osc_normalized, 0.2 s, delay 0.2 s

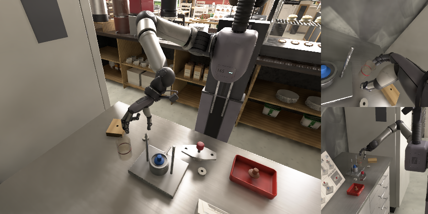R 569 -191 117, 32 14 -94, 74 -66 15, 64, tips 13 1 104, 20 78 105, 5 78 105, -8 34 55. Base. Camera 888 68 510, -71 -38 -59, -48 87 2

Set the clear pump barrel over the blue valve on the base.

[0.066, -0.049, 0.009, -0.088, 0.099, 0.178, -0.61, 0.000, 0.000, 0.000, 0.000, 0.000, 0.000, 0.000, 0.000, 0.000, 0.000, 0.000, 0.000, 0.000, 0.000, 0.000]
